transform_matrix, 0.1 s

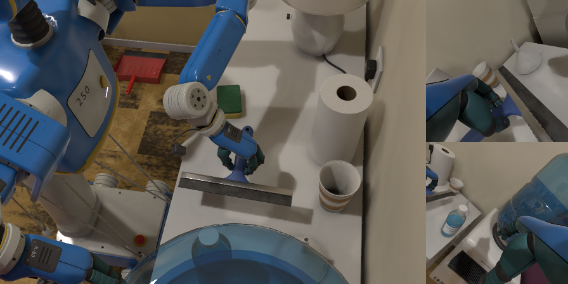R 287 -436 345, 0 0 -100, 100 0 0, 96, tips 15 -12 123, 21 106 124, 4 106 125. L 465 -74 114, 0 1 -100, -100 5 0, 21, tips 15 -28 124, 21 -64 125, 3 -65 125. Camera 558 -618 1032, -15 54 -83, 98 18 -6
right matrix: -0.001 1.000 -0.003 0.287 1.000 0.001 0.001 -0.436 0.001 -0.003 -1.000 0.345; gripper: 0.096; thumb: 0.015 -0.012 0.123; index: 0.021 0.106 0.124; middle: 0.004 0.106 0.125
left matrix: -0.052 -0.999 0.003 0.465 -0.999 0.052 0.006 -0.074 -0.006 -0.003 -1.000 0.114; gripper: 0.021; thumb: 0.015 -0.028 0.124; index: 0.021 -0.064 0.125; middle: 0.003 -0.065 0.125

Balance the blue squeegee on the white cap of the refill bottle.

right matrix: -0.001 1.000 -0.001 0.287 1.000 0.001 0.000 -0.436 0.000 -0.001 -1.000 0.345
left matrix: -0.067 -0.998 0.003 0.463 -0.998 0.067 0.006 -0.097 -0.006 -0.002 -1.000 0.161; gripper: 0.006; thumb: 0.018 -0.054 0.115; index: 0.020 -0.046 0.119; middle: 0.004 -0.056 0.122
